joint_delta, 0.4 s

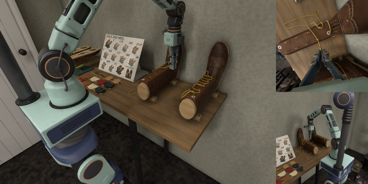R joints 19 37 5 86 -3 57 -96, 566 -149 177, 0 0 -100, 99 -12 0, 6. Torso joints 438. Base. Camera -147 -558 534, 60 59 -54, 66 -75 -8

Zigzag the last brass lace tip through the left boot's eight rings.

R497446408505561546795494 B500500500
